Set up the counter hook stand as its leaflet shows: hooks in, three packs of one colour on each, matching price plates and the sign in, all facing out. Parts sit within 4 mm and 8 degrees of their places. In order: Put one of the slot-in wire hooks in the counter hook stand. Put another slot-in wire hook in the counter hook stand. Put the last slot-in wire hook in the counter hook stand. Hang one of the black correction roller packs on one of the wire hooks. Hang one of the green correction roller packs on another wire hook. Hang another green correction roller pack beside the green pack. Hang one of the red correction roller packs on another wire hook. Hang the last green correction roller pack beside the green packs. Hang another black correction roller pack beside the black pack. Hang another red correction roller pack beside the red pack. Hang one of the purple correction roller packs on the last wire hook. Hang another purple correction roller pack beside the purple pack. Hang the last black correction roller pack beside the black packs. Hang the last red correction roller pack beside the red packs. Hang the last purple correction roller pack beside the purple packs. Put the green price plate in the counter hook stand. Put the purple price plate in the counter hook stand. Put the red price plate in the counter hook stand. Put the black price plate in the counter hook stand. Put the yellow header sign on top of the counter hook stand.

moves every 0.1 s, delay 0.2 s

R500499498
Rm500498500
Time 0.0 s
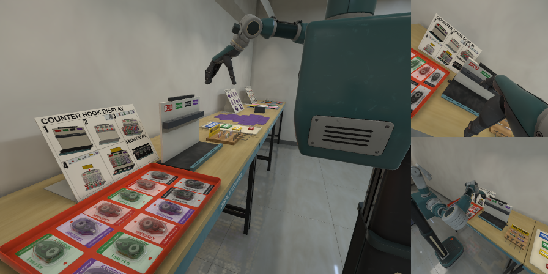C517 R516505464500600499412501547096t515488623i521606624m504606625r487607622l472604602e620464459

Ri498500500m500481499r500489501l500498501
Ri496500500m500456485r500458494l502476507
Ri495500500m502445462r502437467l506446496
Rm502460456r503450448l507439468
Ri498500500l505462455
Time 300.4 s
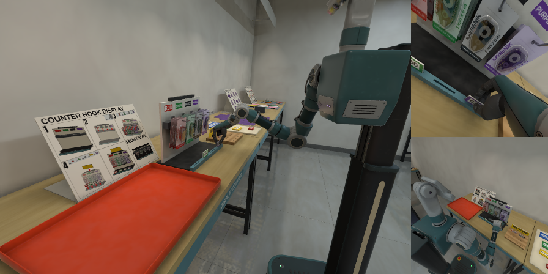C517 R521590526492600502409492540002t515537624i523554625m506554625r489543556l478542551e624574508

Rt500497500i500505500m500505500r500499502l500499502
Rr500499504l500499503
Rr501497505l501498506
Rm500501500r500499506l501499504
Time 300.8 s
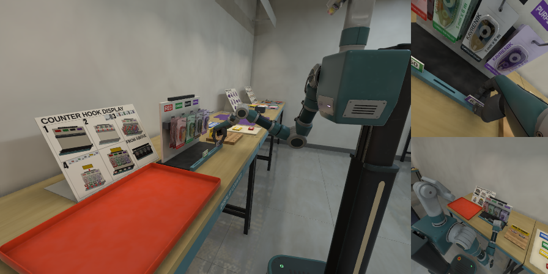C517 R521590526492600502409492540011t515534624i523559625m506559625r490542558l478541553e624574508

Rr500500504l500500503
Rr500500504l500500502
Rr500500502
Rr500500502
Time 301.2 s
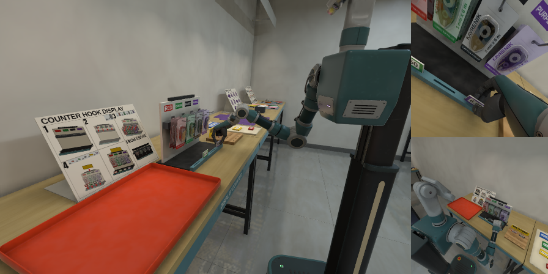C517 R521590526492600502409492540012t515533624i523560625m506560625r490540564l478540558e624574508

Rl501500501
R502492499r500500501
R504482499t500498500i500503500m500502500
R505475502500501502500t500496500i500504500m500504500l500499501
R506474507500501504500i500504500
R507479518500503506500
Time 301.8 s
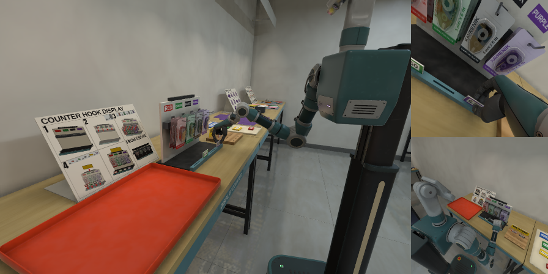C517 R522585527491600502409491540014t515532624i523561625m506561625r490540566l479540559e624574509

R507487530501504509500
R506493542503505508500
R507497550505504504500
R506498556504502498500
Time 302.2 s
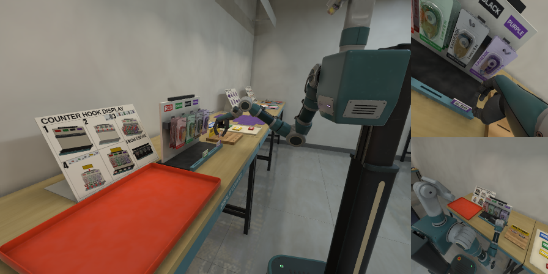C517 R524578534483599502412484544019t515530624i523564625m506564625r490540566l479539560e626573511

R506500557503499494500
R505499553500496492500
R506500545497495492500
R505503534496496493500
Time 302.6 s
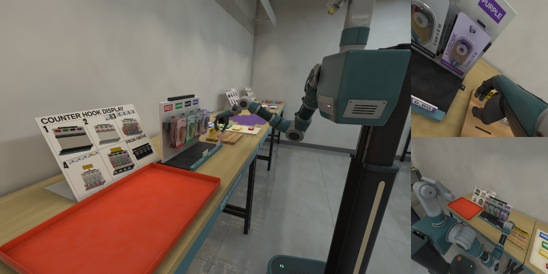C517 R525578560486599508412484545020t515530624i523564625m506564625r490540566l479539560e626565523

R504509524497497495500
R502513513
R501514505
R501511499
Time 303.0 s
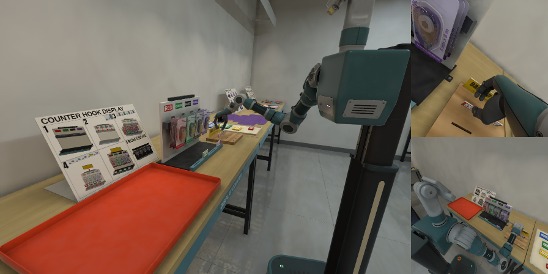C517 R527581573495600503409494540020t515530624i523564625m506564625r490540566l479539560e623559530

hold
hold
hold
hold
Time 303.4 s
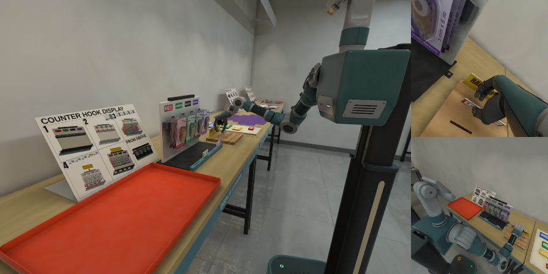C517 R527585574494600503409494540020t515530624i523564625m506564625r490540566l479539560e623560529

R501506499500500499500
R500512499
R500515499
R500513499
R501508499
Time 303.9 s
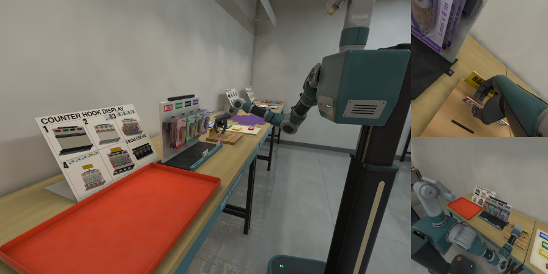C517 R527589574495600503409495540020t515530624i523564625m506564625r490540566l479539560e623561528

R501503499
hold
Rt500502500i500498500m500498500
Rt500505500i500496500m500495500
hold
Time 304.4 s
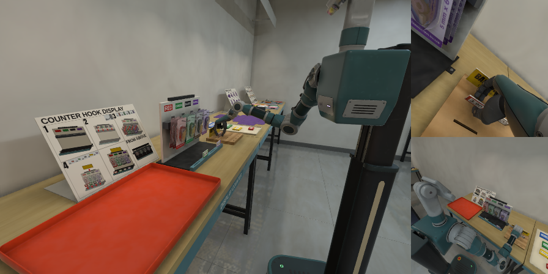C517 R527591574495600503409495540020t515530624i523564625m506564625r490540566l479539560e623561527

Rt500504500i500496500m500495500
Rt500504500i500496500m500495500
Ri500496500m500495500
Rt500504500i500496500m500495500
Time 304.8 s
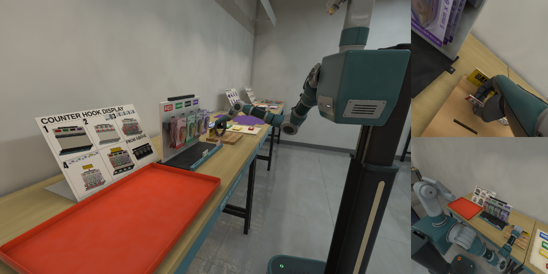C517 R527591574495600503409495540009t515535624i523560625m506558625r490540566l479539560e623561527

Rt500504500i500495500m500495500
Rt500504500i500495500
Rt500499500i500495500m500500499
Rt501505498i500499499m499497498l500500499
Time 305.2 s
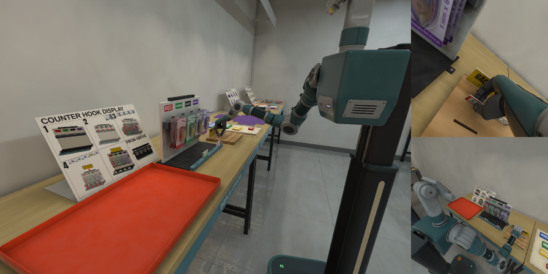C517 R527591574495600503409495540001t515538625i524554626m507553626r490540566l479539560e623561527

Rt501511496i499498498m499495497r500500497l501501498
Rt501515495i499497498m499493498l501500497
Ri499495498m500494497r500500497l501501497
Rt501512496r500500497
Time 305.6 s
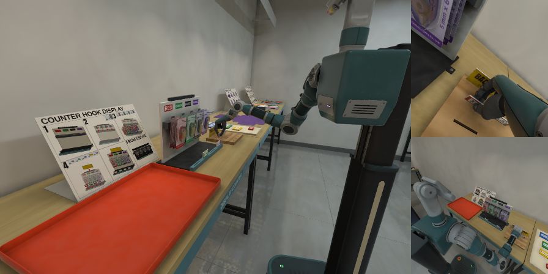C517 R527591574495600503409495540000t515539624i524554625m506553625r490540564l479539558e623561527

Rr500500497l500500498
Ri498495498m499493497r500500497l500500498
R501498499
R501490499r500501497l500501498
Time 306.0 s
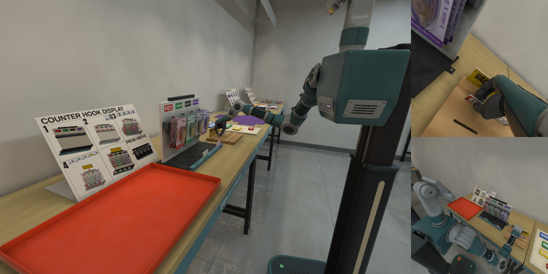C517 R527591574495600503409495540000t515540624i524553625m507553625r490540561l479540555e623561527

R501481498
R500473496
R501471491499501501500r500501498l500501498
R501475481497503503500
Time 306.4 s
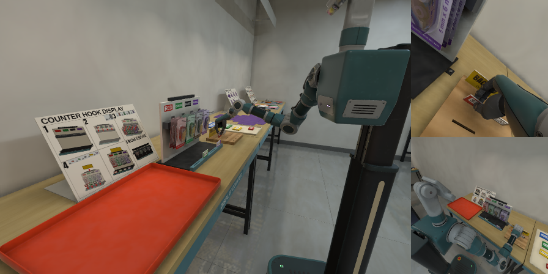C517 R527587574495600503409495540000t515540624i523553625m506553626r490541558l479541553e623560529

R501483469495505504500
R501490455495507504500r499501499
R500493445497508503500
R499494437500508501500
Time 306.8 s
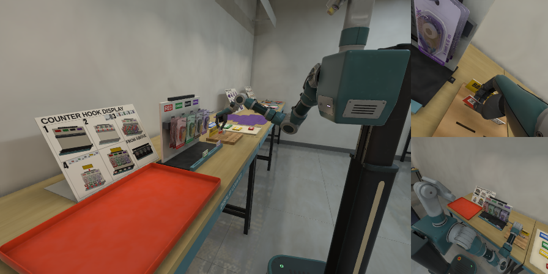C517 R527578565491600498411493545000t515539624i523553625m506552626r490542556l478542551e625563526

R498494434504507499500
R497494433506506497500
R495495433506505497500
R490496434506503498500
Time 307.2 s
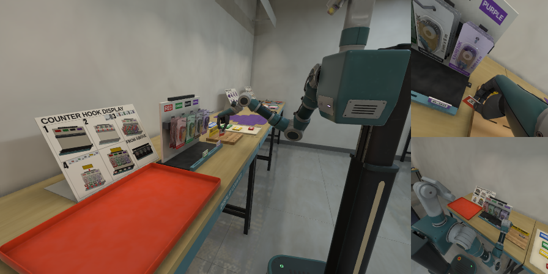C517 R527575539490599501416491554000t515540624i523553625m506552625r490542556l478542551e624570516

R485497435506501500500
R479500436506499501500
R475502438506496503500
R470504441507494504500
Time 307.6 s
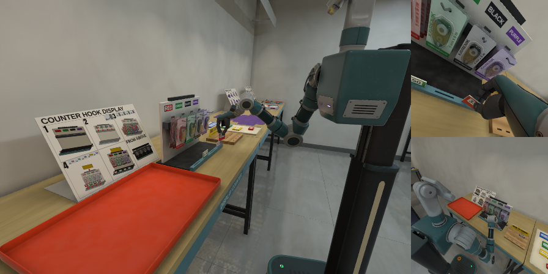C517 R524574513491599511418486556000t515540624i523553625m506552625r490542556l478542551e615575505

R467505443507492505500
R466505444506491505500
R466505445506491505500e475498483
R468505448506492506500e473494493
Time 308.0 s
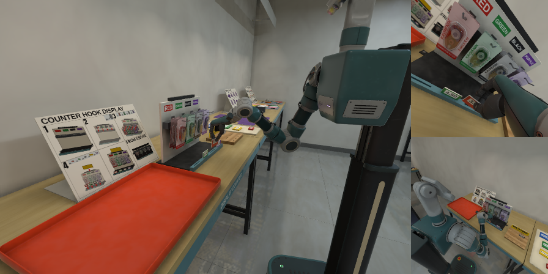C517 R511575489483597519415476547000t515540624i523553625m506552625r490542556l478542551e605577494

R471505454505493505500e472490503
R478507464503495504500e478491502
R484509474502496503500e485493503
R492514485501497502500t500511496r500501500e493495506
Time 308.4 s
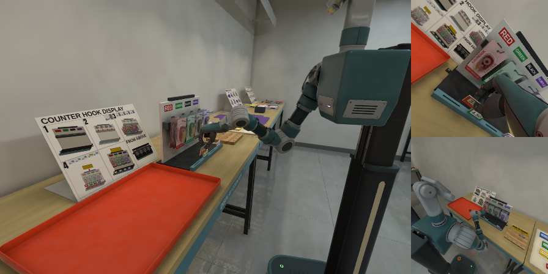C517 R499577468475594524413467536000t515540624i523553625m506552625r490542556l478542551e594574492

R497515494e498497507
R500510498e501499504
hold
R501500499
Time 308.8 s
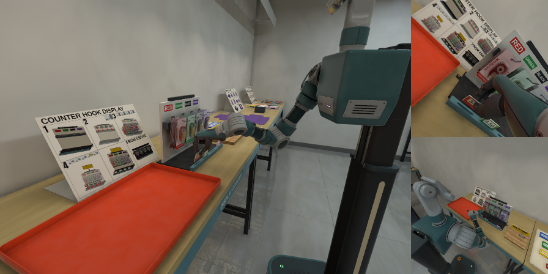C517 R496583463472593525412465533000t515539624i523553625m506552625r490543556l478542551e593572494

hold
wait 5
R501500499501499500500
R502501499501497500500
R502501499501496500500
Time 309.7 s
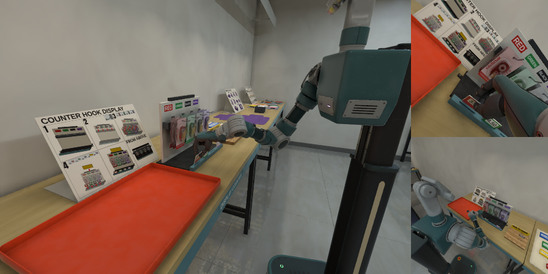C517 R496584463472593524412465532000t515539624i523553625m506552625r490543556l478542551e593572494

R501501499
R501502498
R501503498t499511496
R501503498
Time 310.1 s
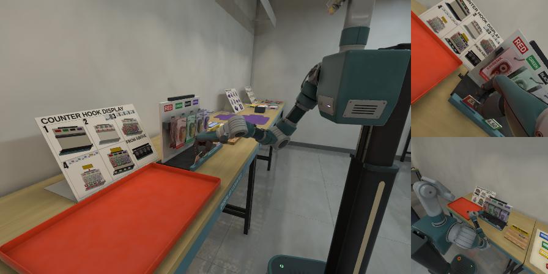C517 R496584463471593524411465529000t515539624i523553625m506552625r490543556l478542551e594572495

R501502499
R501501499500500499500
R500500499499500496500
R497500500497500493500
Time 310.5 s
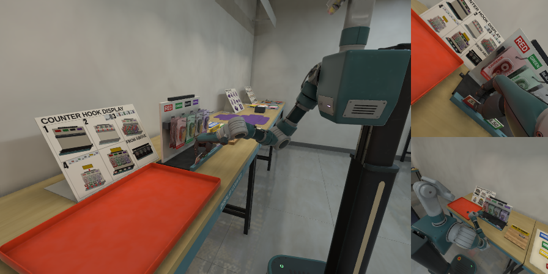C517 R496586463472593524411465529000t515539624i523553625m506552625r490543556l478542551e595573495

R495500501495501489500
R494500501494502487500
R493499501494502487500e476488500
R493500501495501487500e475484506
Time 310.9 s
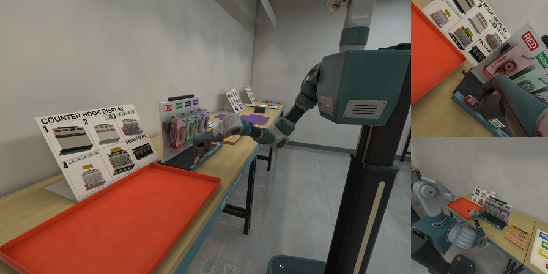C517 R495586463485597519407479532000t515539624i523553625m506552625r490543556l478542551e589571493

R496500502497501491500e483488506
R499502500498500496500e494496502
R502503500496500501500
R502503502494500504500
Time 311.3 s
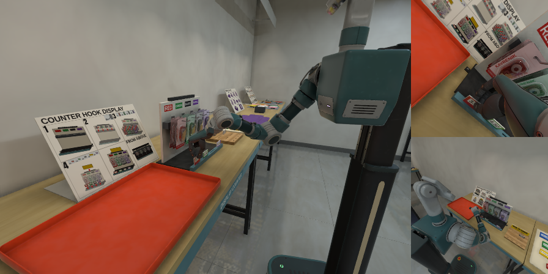C517 R493587464498599515406493533000t515539624i523553625m506552625r490543556l478542551e583567494

R503504503493500504500
R503504502493500504500
R502502501
R501500500498500501500
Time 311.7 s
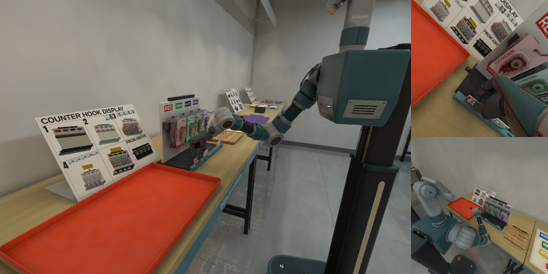C517 R494588465494600505406492534000t515539624i523553625m506552625r490543556l478542551e587569496

hold
hold
Rt499509497i500496499m500495497
Rt500503499i500499500m500498499
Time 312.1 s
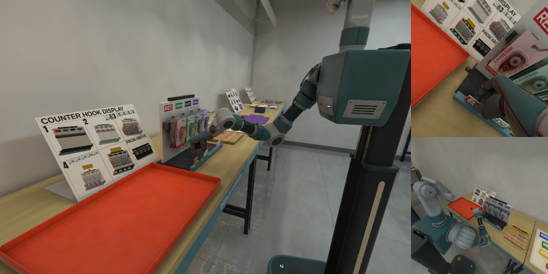C517 R494589465493600503406492534000t515539624i523553625m506552625r490543556l478542551e588569497

Rt500499500i500501500m500501500
Rt500499500
Rt500498500i500502500m500502500
Rt500498500i500503500m500502500
Rt500496500i500505500m500505500r500499501l500500501
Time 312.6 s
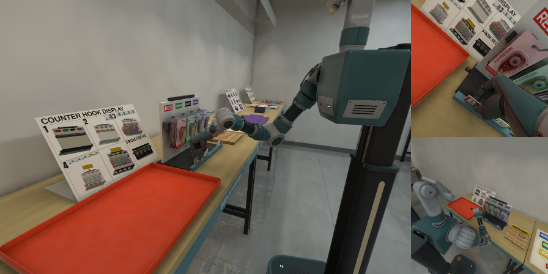C517 R494588465493600503406492534002t515537624i523555625m506554626r490543556l478542551e588569497

Rt500497500m500506500r500498503l500499504
Rr500499503l500499503
Rr500499506l501498505
Rr500499505l500500503
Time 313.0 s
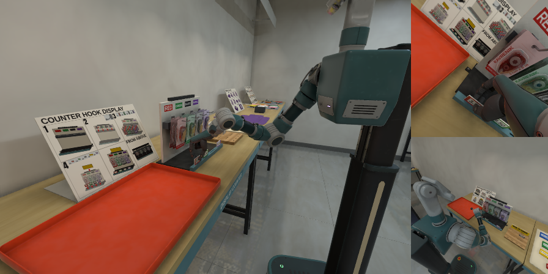C517 R494588465493600503406492534011t515534624i523560625m506559626r490542558l478541553e588569497

Rr500500504l500500503
Rr500500502l500500502
Rr500500502
hold
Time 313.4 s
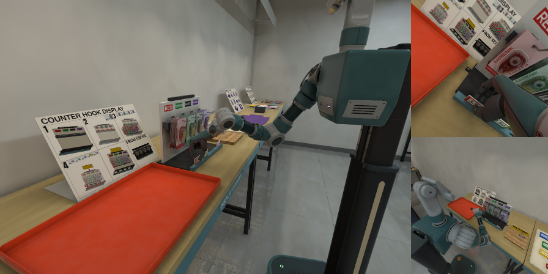C517 R494588465493600503406492534012t515534624i523560625m506561626r490541564l478540558e588569497

R501499499l501500501
R502490498r500499501
R504479498t500497500i500502500m500502500
R508474502501501501500t500496500i500504500m500504500l500499501
R513477509503501501500
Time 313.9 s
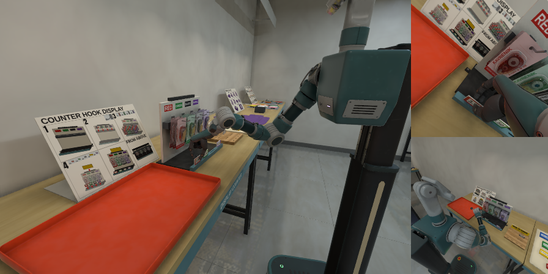C517 R494585465493600503406492534013t515533624i523560625m506561626r490540566l479540559e587568497

R519485520505503501500
R524493531506504502500e520499525
R530499542507505502500e531498532
R533501550507505502500e538497536
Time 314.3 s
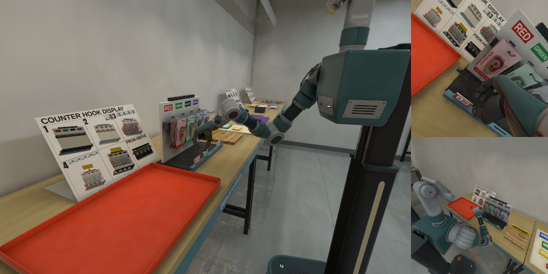C517 R501578473491599509408488537019t515530624i523564625m506564626r490540566l478539560e591568503

R533501554506505501500e541494536
R532500556505504501500e542490536
R529499558503504500500e543485536
R527500559500504499500e542481535
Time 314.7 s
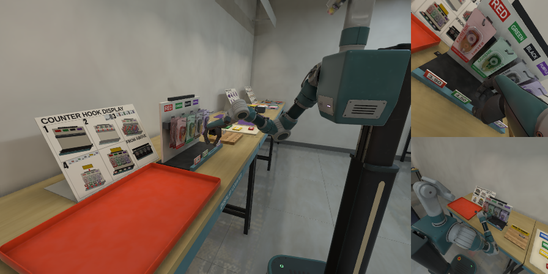C517 R513578496489598518411482542019t515530624i523564625m506565626r490540566l478539560e607566518

R525500560498503498500e540476533
R523499561496503497500e538472531
R521498562495502497500
R520499563495501497500
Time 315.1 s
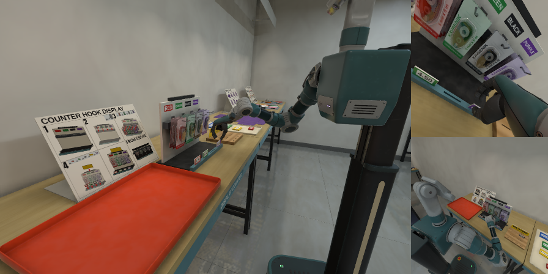C517 R522579518492598517412485546019t515530624i523564625m506565626r490540566l478539560e619559529

R519499563496500498500
R517498563496500499500
R516498563496499499500
R515499563497498499500
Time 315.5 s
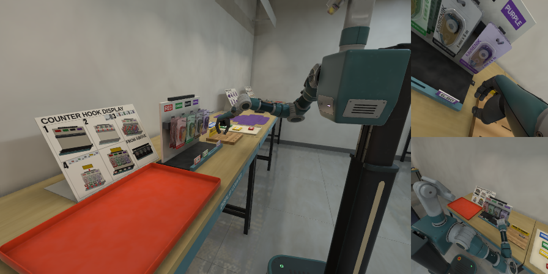C517 R529579548496600509412492548019t515530624i523564625m506565626r490540566l478539560e635544542

R514499563498497500500
R513499563498496501500
R511499559498496501500
R510499552499496501500
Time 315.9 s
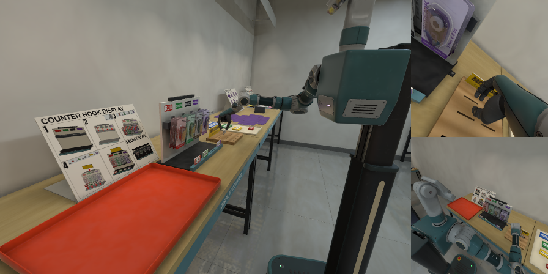C517 R534579574497600504411495544019t515530624i523564625m506565626r490540566l478539560e639534547

R508503540500497501500
R506508528500498501500
R504514515
R502515506
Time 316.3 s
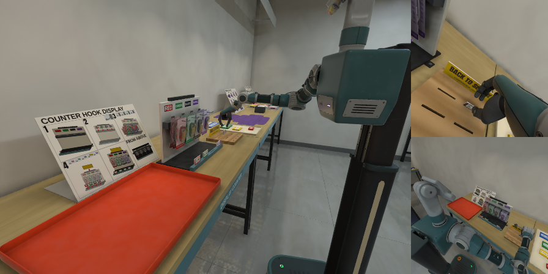C517 R536580592495600503409495541019t515530624i523564625m506565626r490540566l478539560e637531548

R501511500
hold
hold
R501499499
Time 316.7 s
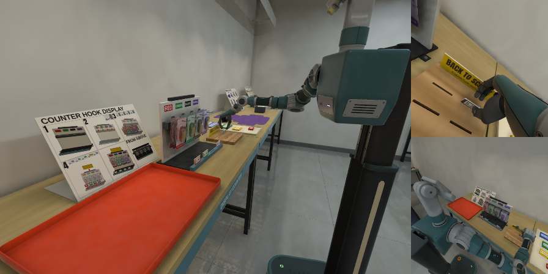C517 R537585595495600503409494540019t515530624i523564625m506565626r490540566l478539560e635533548

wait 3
R501505498
R501511499
R501515499
R500512499
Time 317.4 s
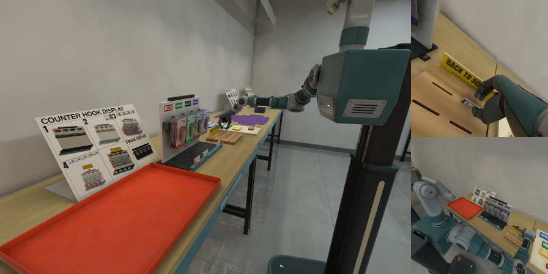C517 R537587594495600503409494540019t515530624i523564625m506565626r490540566l478539560e635535547

R501507498
R501501498500500500500
hold
Rt500503500i500498500m500496500
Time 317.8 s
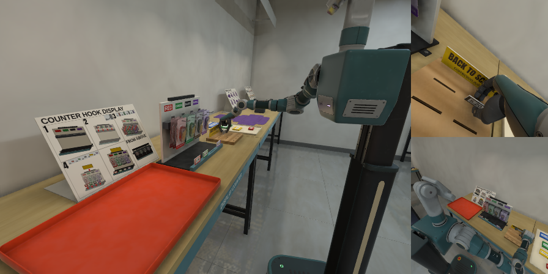C517 R537591595495600503409495540019t515530624i523564625m506565626r490540566l478539560e634536546

Rt500505500i500495500m500494500
Rm500494500
Rt500504500i500495500m500494499
Rt500504500i500495500m500494499
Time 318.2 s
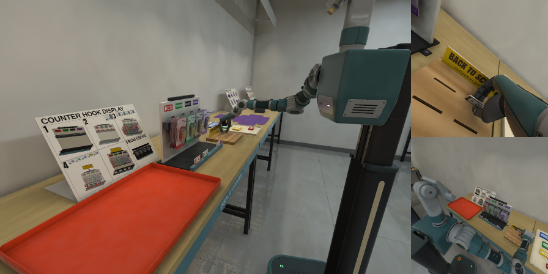C517 R537591595495600502409495540011t515534624i523560625m506559626r490540566l478539560e634536546

Rt500504500i500495500m500495500
Rt500504500i500495500m500496500
Rt500504500i500495500m500496500
Rt500503499i500499499m500499499l501500499
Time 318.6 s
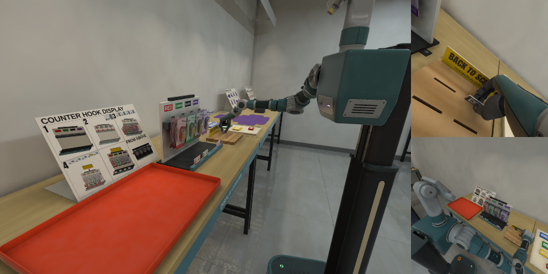C517 R537591595495600503409495540001t515538625i524554626m506554626r490540566l478539560e634536546

Rt501508497i499497498m500497498r500501498l501501498
Rt502513495i499496498m499495497r500500497l501500497
Ri499495498m499494497r500500497l501500497
Ri499494498m499493497r500500497l501500497
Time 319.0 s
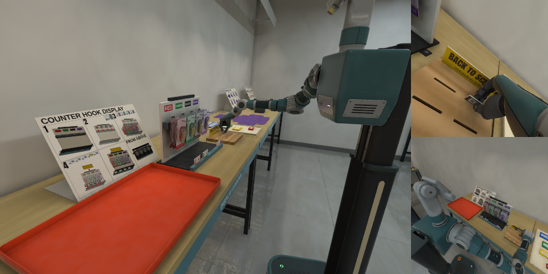C517 R537591595495600503409495540000t515539624i524554625m506553625r490540564l479539558e634536546

Rt501511496r500500497
Rr500500497l500500498
Rr500500497l500500498
hold
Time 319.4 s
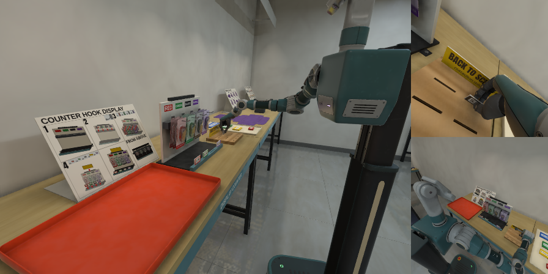C517 R537591595495600503409495540000t515539624i524553625m506553625r490540561l479539555e634536546

R501498499r500501497l500501498
R501490499
R500480498
R500472496501499501500r500501499l500501499
R500470491502498502500
